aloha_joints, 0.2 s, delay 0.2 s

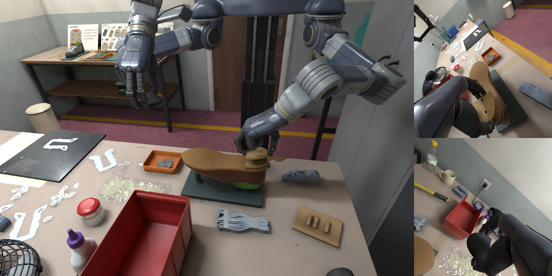R joints 45 89 -54 86 62 -96 32, 572 -255 332, 0 0 -100, 100 -3 0, 50, tips 15 15 124, 24 78 125, 7 81 125, -10 43 56, -22 42 51. L joints 22 75 -68 69 95 -79 -49, 530 13 167, 1 0 -100, 3 100 0, 51, tips 14 -13 125, 23 -79 125, 6 -80 125, -10 -43 56, -22 -42 51. Torso joints 659. Base. Camera 1055 6 566, -80 -20 -56, -21 98 -6
[0.379, 1.309, -1.186, 1.212, 1.661, -1.386, -0.858, 0.53, 0.014, -0.013, 0.125, 0.023, -0.079, 0.125, 0.006, -0.080, 0.125, -0.010, -0.043, 0.056, -0.022, -0.042, 0.051, 0.791, 1.557, -0.938, 1.507, 1.089, -1.673, 0.563, 0.52, 0.015, 0.015, 0.124, 0.024, 0.078, 0.125, 0.007, 0.081, 0.125, -0.010, 0.043, 0.056, -0.022, 0.042, 0.051, 0.659, 0.000, 0.000, 0.000]

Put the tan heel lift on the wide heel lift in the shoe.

[0.377, 1.305, -1.188, 1.210, 1.656, -1.381, -0.859, 0.38, 0.017, -0.035, 0.121, 0.023, -0.068, 0.124, 0.006, -0.069, 0.123, -0.010, -0.043, 0.056, -0.022, -0.042, 0.051, 0.791, 1.557, -0.938, 1.507, 1.089, -1.673, 0.563, 0.36, 0.016, 0.036, 0.120, 0.023, 0.069, 0.124, 0.007, 0.069, 0.122, -0.010, 0.043, 0.056, -0.022, 0.042, 0.051, 0.659, 0.000, 0.000, 0.000]
